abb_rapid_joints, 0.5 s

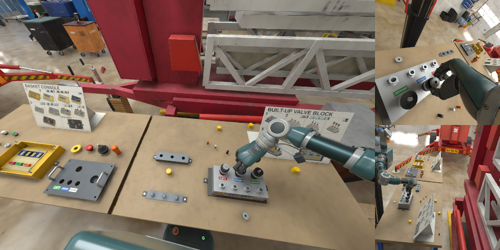R joints 81 62 -101 103 120 -73 -96, 395 -190 151, -1 0 -100, -61 79 1, 30, tips 14 24 125, 24 70 126, 6 69 125, -10 42 58, -22 41 53. Torso joints 830. Base. Camera 130 10 698, 64 13 -76, 19 -98 0
MoveAbsJ [80.8,61.5,-101.5,103.2,120.2,-72.7,-96.1], vmax, fine, tool0;
g_MoveTo 30.3;
Set_thumb [14.3,24.3,124.8];
Set_index [23.7,69.8,125.8];
Set_middle [6.2,69.5,125.1];
Set_ring [-9.6,41.9,58.4];
Set_little [-21.7,41.3,53.2];
Set_torso [830.1];
Set_base [0.0,0.0,0.0];

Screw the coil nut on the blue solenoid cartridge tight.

MoveAbsJ [84.1,45.5,-105.3,100.8,108.0,-98.5,-133.5], vmax, fine, tool0;
g_MoveTo 28.2;
Set_thumb [15.4,26.8,123.8];
Set_index [23.5,68.8,125.2];
Set_middle [6.2,69.2,125.0];
Set_ring [-9.5,40.3,66.4];
Set_little [-21.3,39.9,58.3];
Set_base [0.0,0.1,0.0];
